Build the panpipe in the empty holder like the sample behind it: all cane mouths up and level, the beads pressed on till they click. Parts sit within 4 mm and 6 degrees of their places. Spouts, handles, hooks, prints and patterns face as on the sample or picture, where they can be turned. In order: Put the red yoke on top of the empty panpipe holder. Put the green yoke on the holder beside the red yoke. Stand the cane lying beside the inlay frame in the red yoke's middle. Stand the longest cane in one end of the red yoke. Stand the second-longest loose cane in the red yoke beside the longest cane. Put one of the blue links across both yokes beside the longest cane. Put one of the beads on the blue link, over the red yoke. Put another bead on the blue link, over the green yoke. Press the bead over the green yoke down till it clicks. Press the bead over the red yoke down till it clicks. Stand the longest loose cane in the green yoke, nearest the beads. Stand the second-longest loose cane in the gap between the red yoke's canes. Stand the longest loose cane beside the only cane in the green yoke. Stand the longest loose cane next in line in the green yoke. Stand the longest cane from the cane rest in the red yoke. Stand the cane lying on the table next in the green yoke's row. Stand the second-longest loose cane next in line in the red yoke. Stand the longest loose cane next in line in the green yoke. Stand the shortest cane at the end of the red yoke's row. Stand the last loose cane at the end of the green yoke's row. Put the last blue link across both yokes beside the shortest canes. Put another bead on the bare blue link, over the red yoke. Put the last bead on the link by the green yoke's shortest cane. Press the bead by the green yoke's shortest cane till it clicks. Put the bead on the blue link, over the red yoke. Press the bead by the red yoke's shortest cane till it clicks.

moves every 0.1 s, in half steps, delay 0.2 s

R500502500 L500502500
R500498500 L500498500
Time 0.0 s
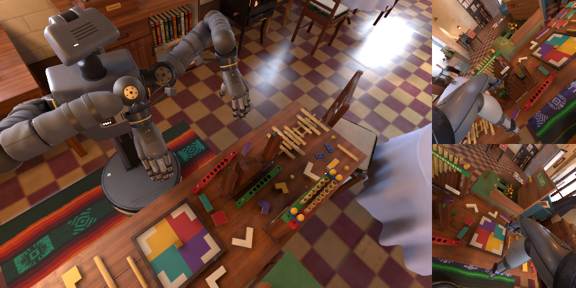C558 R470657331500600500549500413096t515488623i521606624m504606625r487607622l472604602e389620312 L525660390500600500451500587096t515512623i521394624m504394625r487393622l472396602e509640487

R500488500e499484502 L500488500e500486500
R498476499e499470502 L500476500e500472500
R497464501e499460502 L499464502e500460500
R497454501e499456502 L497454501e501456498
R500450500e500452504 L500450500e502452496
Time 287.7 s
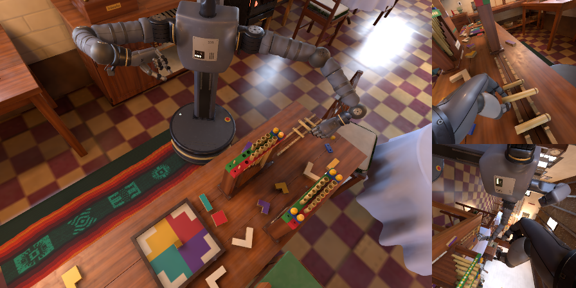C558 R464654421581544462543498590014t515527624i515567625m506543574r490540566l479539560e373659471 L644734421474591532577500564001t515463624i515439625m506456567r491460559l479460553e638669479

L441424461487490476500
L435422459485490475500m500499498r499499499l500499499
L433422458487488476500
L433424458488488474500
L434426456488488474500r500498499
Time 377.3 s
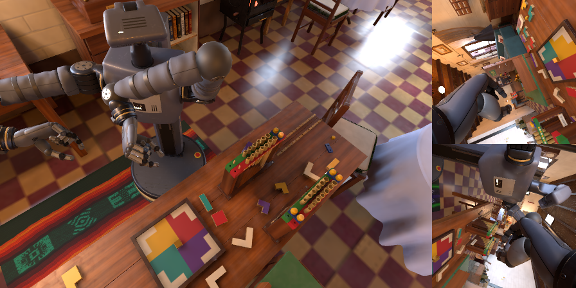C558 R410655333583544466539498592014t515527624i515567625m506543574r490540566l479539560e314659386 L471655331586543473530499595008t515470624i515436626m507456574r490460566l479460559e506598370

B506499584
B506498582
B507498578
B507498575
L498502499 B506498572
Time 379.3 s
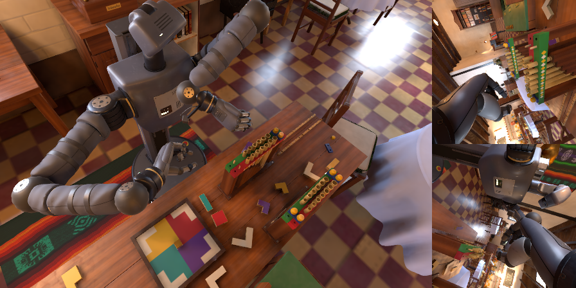C558 R492654331584544531466498594014t515527624i515567625m506543574r490540566l479539560e390659302 L538655370581543539457499590008t515470624i515436626m507456574r490460566l479460559e537598425

L500502500
hold
hold
hold
L512506503497496501500 B500500500
L528510506494492504500t500504500i500497499
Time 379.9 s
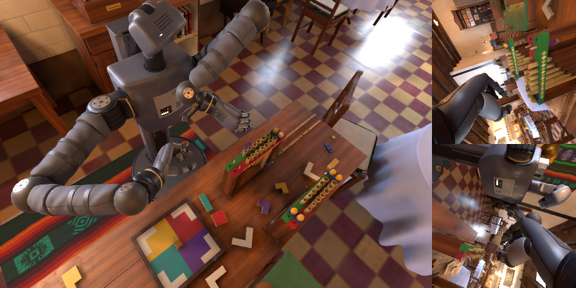C558 R492655330584544531466498594014t515527624i515567625m506543574r490540566l479539560e390659302 L538655370582543539457499590008t515470624i515436626m507456574r490460566l479460559e537598425

L551518513489488506500t500509500i500492499e526504525
L573524519486482507500i500492500e522498539
L591528522481476509500e533506544
L599530524478474510500e550520545
L604532524478474510500e559528545
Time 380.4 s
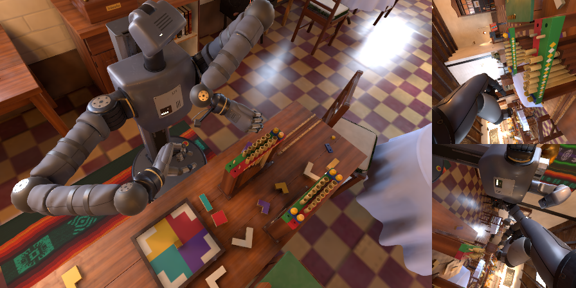C558 R492655330584544531466498594014t515527624i515567625m506543574r490540566l479539560e390659302 L550659373575550544447504585020t515478624i515429625m507456574r490460566l479460559e542599429

L605534525480474510500e567540545
L603534526480474510500e567546546
L601536525478474510500e558544547
L599542524478474510500e547542542
L596546525480476510500e541542539
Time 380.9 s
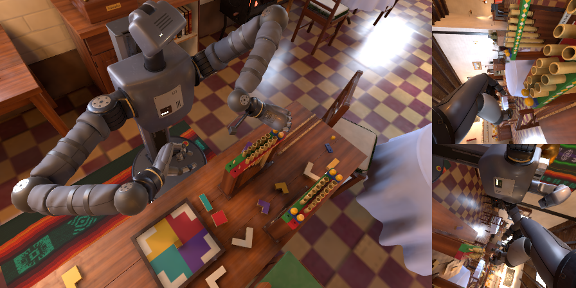C558 R492655330584544531466498594014t515527624i515567625m506543574r490540566l479539560e390659302 L577668379557566549427513567021t515479624i515428626m507456574r490460566l479460559e558608440

L595552524481476509500e547556537
L593554523481476509500e556574537
L591558522481478509500e554584536
L590560524481478509500e541576535
L588562523481478509500e533570529
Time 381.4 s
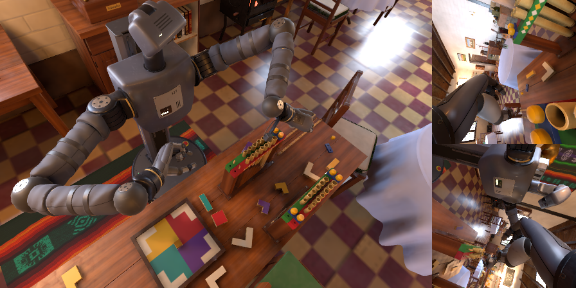C558 R492654330584544531466498594014t515527624i515567625m506543574r490540566l479539560e390659302 L602681385539580547412516546021t515479624i515428626m507456574r490460566l479460559e571623450

L587562523481478507500e527564523
L587564523481478507500e520556518
L587566523481478507500e517558515
L587566523481478509500
L586568524481478509500
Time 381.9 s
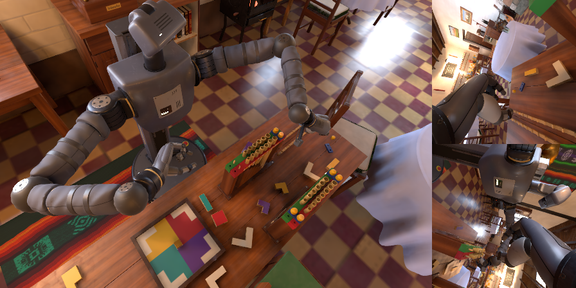C558 R492654330584544531466498594014t515527624i515567625m506543574r490540566l479539560e390659302 L625698390523589539404514524021t515479624i515428626m507456574r490460566l479460559e580641457

L587566523481478507500
L585566522481478507500
L585566522481478509500
L583564521481480509500
L577560518483482508500
